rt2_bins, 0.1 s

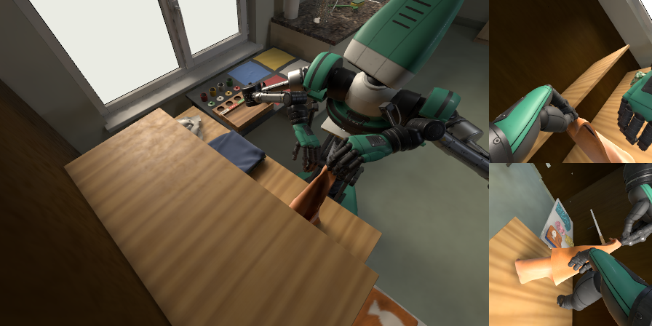R 421 -54 301, 45 9 -89, 23 95 21, 63, tips 15 8 125, 21 86 126, 4 86 125, -12 86 121, -27 88 109. L 481 47 446, 45 -36 -82, -65 50 -58, 0, tips 12 -48 122, 21 -45 124, 5 -53 127, -12 -47 122, -28 -49 109. Base. Camera 879 113 949, -41 -41 -81, -65 76 -6

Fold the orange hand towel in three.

0 125 135 122 121 121 133 88 128 128 128 128 128 128 128 128 128 128 128 128 128 128 128 128 128 128 128 128 128 255 128 128 128 128 128 128 128 128 128 128 128 128 128 128 128 128 128 128
